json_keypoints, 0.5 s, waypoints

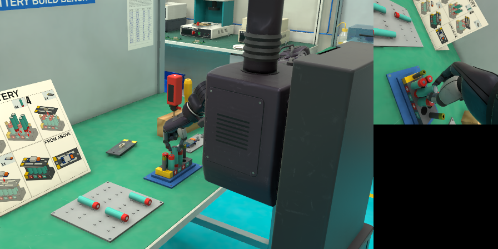R 430 -226 89, 7 -15 -99, 85 52 -1, 6, tips 13 26 104, 13 52 105, 6 37 53, -9 36 47, -18 35 43. Base. Camera -317 674 605, 58 -74 -35, -78 -62 3
{"arm": {"points": [420.9, -208.1, 207.3, 418.5, -232.6, 89.1, 440.9, -218.9, 88.7], "thumb": [12.6, 25.8, 104.5], "index": [12.9, 51.8, 105.3], "middle": [5.9, 37.4, 52.6], "ring": [-8.8, 35.8, 46.9], "little": [-18.4, 34.8, 42.7]}, "base": [0.0, 0.0, 0.000]}

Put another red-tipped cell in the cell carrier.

{"arm": {"points": [408.9, -209.2, 195.5, 415.7, -231.2, 77.3, 432.7, -220.9, 78.0], "thumb": [13.2, 35.1, 102.2], "index": [14.1, 42.1, 102.4], "middle": [5.8, 37.4, 52.5], "ring": [-9.0, 36.0, 46.7], "little": [-18.1, 34.7, 42.6]}}
